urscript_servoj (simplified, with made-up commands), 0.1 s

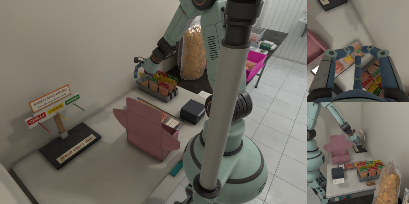R joints 21 16 124 72 28 -24, 495 -74 261, 52 26 -82, 50 -86 4, 22, tips 0 -19 146, 16 9 147, -16 9 146. Torso joints 319. Base. Camera -147 589 837, 49 -61 -62, -77 -64 1
servoj([0.3642, 0.2875, 2.1665, 1.2480, 0.4945, -0.4242])
rq_move(216)
set_thumb([0.000, -0.019, 0.146])
set_index([0.016, 0.009, 0.147])
set_middle([-0.016, 0.009, 0.146])
set_torso([0.319])
set_base([0.000, 0.000, 0.0000])

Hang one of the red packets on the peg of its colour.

servoj([0.4669, 0.3053, 2.2166, 1.3845, 0.4734, -0.5555])
set_index([0.016, 0.009, 0.146])
set_base([0.000, 0.000, 0.0001])
